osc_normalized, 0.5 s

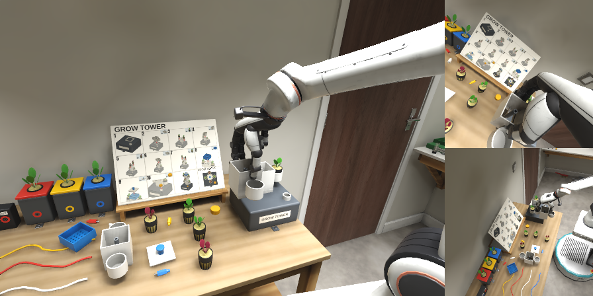R 481 201 282, 1 0 -100, 98 18 1, 70, tips 21 20 177, 34 111 178, 9 111 178, -14 60 80, -31 60 73. Base. Camera -140 394 616, 90 -17 -39, -17 -98 3

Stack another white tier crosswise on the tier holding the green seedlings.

[0.422, -0.462, 0.290, 0.012, -0.010, -0.009, 0.18, 0.000, 0.000, 0.000, 0.000, 0.000, 0.000, 0.000, 0.000, 0.000, 0.000, 0.000, 0.000, 0.000, 0.000, 0.000, 0.000, 0.000, 0.000]
